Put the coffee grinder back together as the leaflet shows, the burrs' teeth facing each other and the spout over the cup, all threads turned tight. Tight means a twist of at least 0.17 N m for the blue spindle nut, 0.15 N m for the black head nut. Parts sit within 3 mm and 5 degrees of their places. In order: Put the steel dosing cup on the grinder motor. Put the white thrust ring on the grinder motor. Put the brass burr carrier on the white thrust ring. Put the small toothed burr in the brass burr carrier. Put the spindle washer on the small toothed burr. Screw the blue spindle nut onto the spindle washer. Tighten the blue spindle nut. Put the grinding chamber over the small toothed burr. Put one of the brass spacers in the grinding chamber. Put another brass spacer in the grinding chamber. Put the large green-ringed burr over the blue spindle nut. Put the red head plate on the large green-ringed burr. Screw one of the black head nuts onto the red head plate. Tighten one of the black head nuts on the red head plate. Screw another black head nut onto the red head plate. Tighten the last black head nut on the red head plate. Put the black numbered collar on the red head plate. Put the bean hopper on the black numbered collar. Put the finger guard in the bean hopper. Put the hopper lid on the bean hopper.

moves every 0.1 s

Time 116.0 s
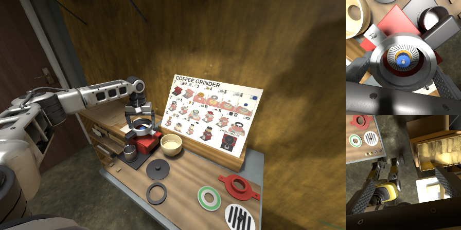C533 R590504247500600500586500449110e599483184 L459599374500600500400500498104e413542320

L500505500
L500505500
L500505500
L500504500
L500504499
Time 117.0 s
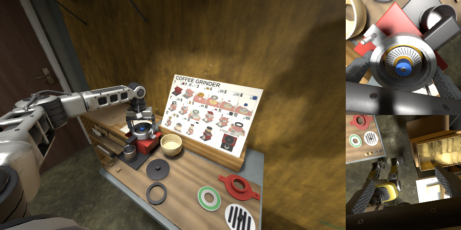C533 R590504247500600500586500449110e599483184 L459606374500600500400500498104e413544320

L500504500
L500504500
hold
hold
L500500499500500500510
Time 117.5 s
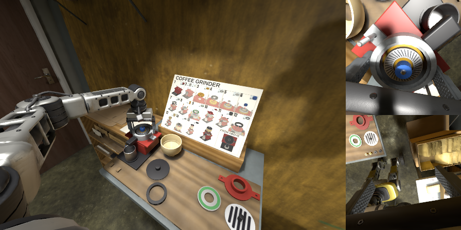C533 R590504247500600500586500449110e599483184 L459607374500600500400500498104e413544320

L500501499
hold
hold
L500499500
L500490500
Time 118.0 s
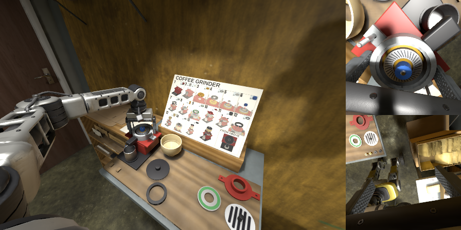C533 R590504247500600500586500449110e599483184 L459607374500600500400500498110e413544320

L501479499500499500500
L504469495500496500500
L509464488500492500500
L518470475500490500500e496489499
L526481464500489500500
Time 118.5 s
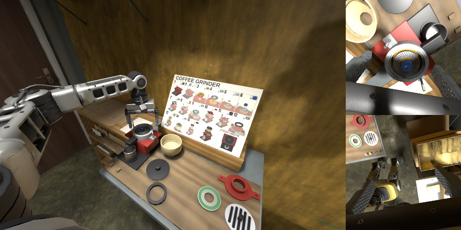C533 R590504247500600500586500449110e599483184 L465591366500600500401500486110e411540319

L530492458500489500500
L531499457499489500500
L532505456499490500500
L532508456499490500460
L531510457500489500460
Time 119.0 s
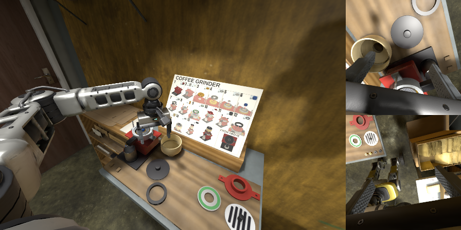C533 R590504247500600500586500449110e599483184 L482592343499600500406500466083e413541320

L531512458500489500460e517504509
L531513458499489499460
L531514458499489499470
L531515457499489500500
L531515458500489500500
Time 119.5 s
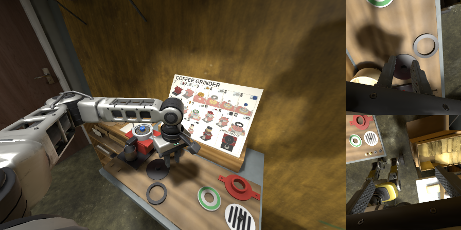C533 R590504247500600500586500449110e599483184 L499600320500600500415500447028e425545325

L530516459500489500500
L529517459500489500500
L529518459500489500500
L530518459500489499500
L530518459499489499500
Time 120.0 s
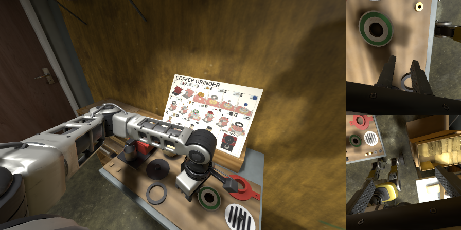C533 R590504247500600500586500449110e599483184 L515609297500600500427500431028e447555327

L529518460499489500500
L526517465500489500500
L521514470500489500500e532513490
L516511477500489499500
L511508484500490499500
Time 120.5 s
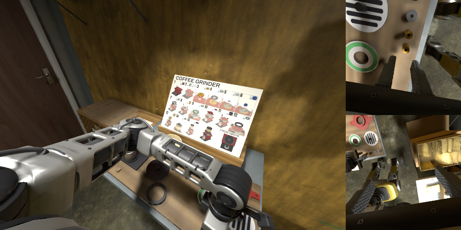C533 R590504247500600500586500449110e599483184 L527617281500600500443500418028e466565322

L506504492500493500500
hold
hold
hold
L500500500
L500502500
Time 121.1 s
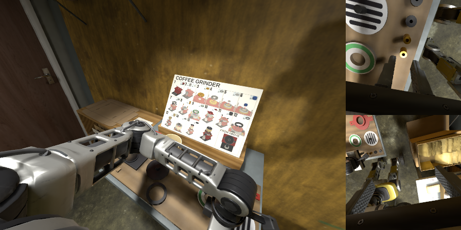C533 R590504247500600500586500449110e599483184 L528618280500600500447500415028e469566321

L500509500
L500518500
L500522500
L500521500
L500517499
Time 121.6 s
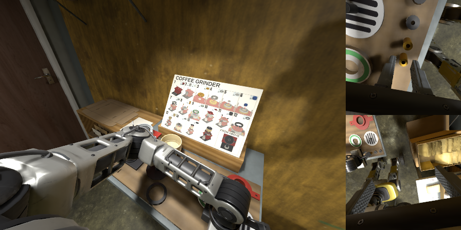C533 R590504247500600500586500449110e599483184 L527627280499600500447500415028e468570319

L500512500
L500507500
L500504500
hold
hold
L500500500
hold
L500500500500500500472
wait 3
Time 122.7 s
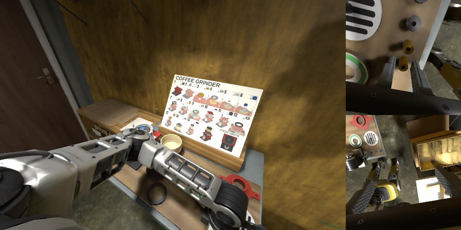C533 R590504247500600500586500449110e599483184 L528630280500600500447500416028e467571319

hold
hold
hold
hold
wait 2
L495494507
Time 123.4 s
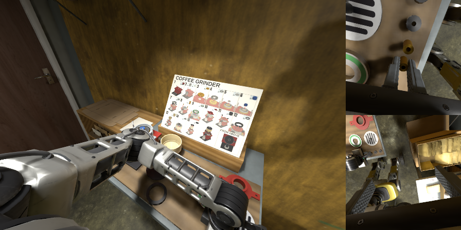C533 R590504247500600500586500449110e599483184 L527630280500600500446500416015e467571319

L488487515
L481483524
L475482531
L471481537
L468481540
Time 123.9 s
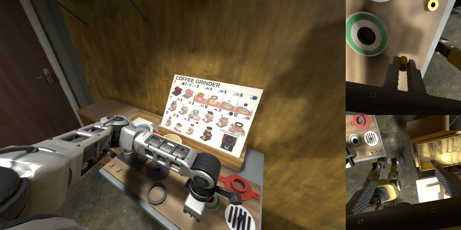C533 R590504247500600500586500449110e599483184 L515621296500600500446500416015e451564325

L467482541
L467482541
L467482541
L467482542500500500500
L467483542
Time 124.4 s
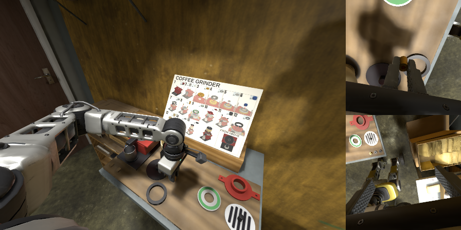C533 R590504247500600500586500449110e599483184 L497611318500600500446500416015e427552324

L467484542e467479491
L466484542
L466484542
L466484542
L467484543
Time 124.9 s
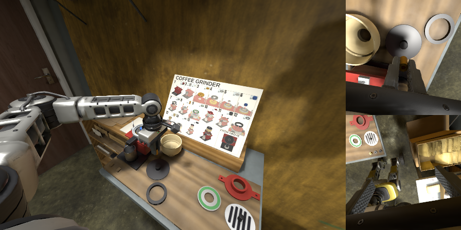C533 R590504247500600500586500449110e599483184 L478602341500600500446500416015e411543319

L467485543
L467485542
L466486542
L466486542
L466487543
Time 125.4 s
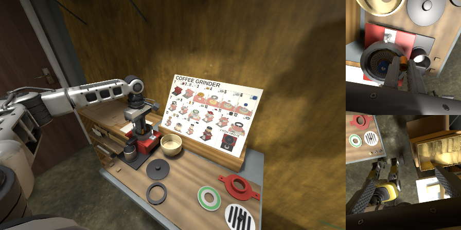C533 R590504247500600500586500449110e599483184 L460594365500600499446500416015e407540316

L467487542
L471490538
L475493532e510495508
L481497524
L487500517
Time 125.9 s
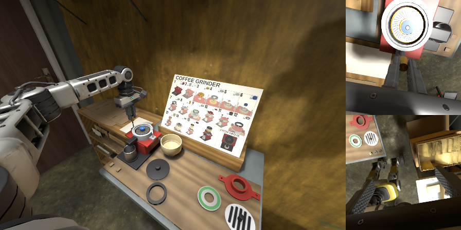C533 R590504247500600500586500449110e599483184 L446590382500600500446500416015e411538319

L494502508
hold
L500500500
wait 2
L500501500
L500502501
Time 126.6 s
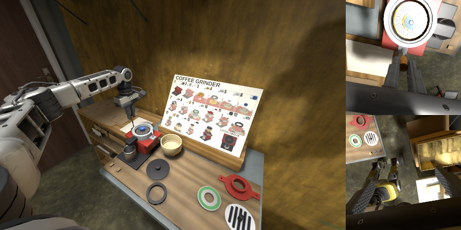C533 R590504247500600500586500449110e599483184 L445590383500600500446500416015e412538319

L500504500
L500505500
L500506500
L500506500
L501506500
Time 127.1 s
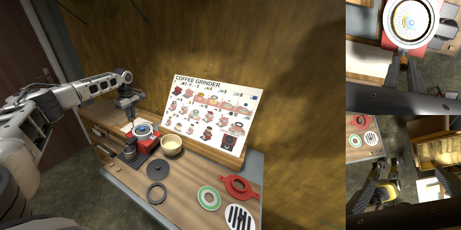C533 R590504247500600500586500449110e599483184 L445593383500600500446500416015e412539319

L500505500
L500506500
L500506500
L500505500
L500503500
